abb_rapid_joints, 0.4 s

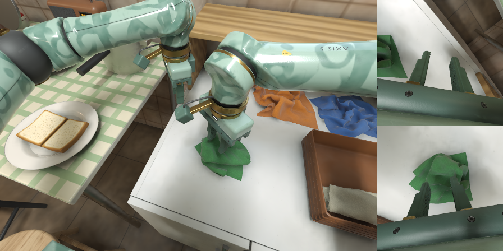R joints 119 8 -100 99 -111 96 -80, 482 31 94, 0 0 -100, 63 78 0, 34. L joints 105 35 -79 93 127 -121 44, 594 174 111, 0 0 -100, 82 58 0, 34. Torso joints 129. Base. Head 19 52. Camera 243 24 450, 58 20 -79, 32 -95 0
T_ROB_R: MoveAbsJ [119.5,7.5,-99.9,99.4,-111.5,95.9,-79.6], vmax, fine, tool0;
T_ROB_R: g_MoveTo 33.9;
T_ROB_L: MoveAbsJ [104.6,35.3,-79.1,93.4,126.9,-120.9,43.9], vmax, fine, tool0;
T_ROB_L: g_MoveTo 33.7;
Set_torso [128.8];
Set_base [0.0,0.0,0.0];
Set_head [18.6,51.8];

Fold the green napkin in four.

T_ROB_R: MoveAbsJ [120.8,12.0,-100.7,107.3,-110.9,94.4,-87.3], vmax, fine, tool0;
T_ROB_L: MoveAbsJ [106.5,33.3,-83.2,92.1,126.0,-116.8,60.4], vmax, fine, tool0;
Set_base [0.0,0.1,0.0];
